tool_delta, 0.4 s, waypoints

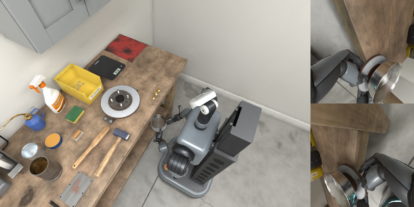R 110 1578 803, -87 0 -49, -18 93 32, 15, tips 17 31 123, 25 66 125, 6 59 125, -13 56 121. L 44 1576 702, 16 0 99, 36 -93 -6, 16, tips 17 -33 123, 25 -68 125, 6 -62 125, -14 -58 121. Camera 1827, 0 84 54, 100 0 0

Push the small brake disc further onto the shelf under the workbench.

R475481482481498512499t500499501i500498500m500499500r500502500 L500500499500500500505t500505500i500503500m500497500r499493500
